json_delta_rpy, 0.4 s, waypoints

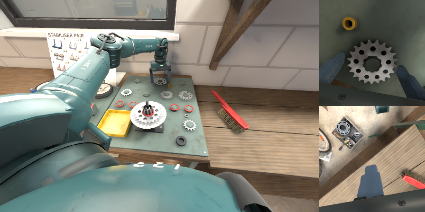R 361 -268 194, 0 0 -100, 0 100 0, 0. L 609 373 22, -1 0 -100, -72 69 1, 98. Base. Head 33 45. Camera 97 44 391, 59 39 -71, 55 -84 0

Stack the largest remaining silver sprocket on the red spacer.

{"right": {"position": {"x": -0.1, "y": 0.1, "z": 0.1}}, "left": {"position": {"x": -0.1, "y": 0.0, "z": 0.2}, "grip": 0.69}, "base": {"forward": -0.1, "left": 0.0, "turn_left": 0.0}, "head": {"pan": -0.1, "tilt": 0.0}}
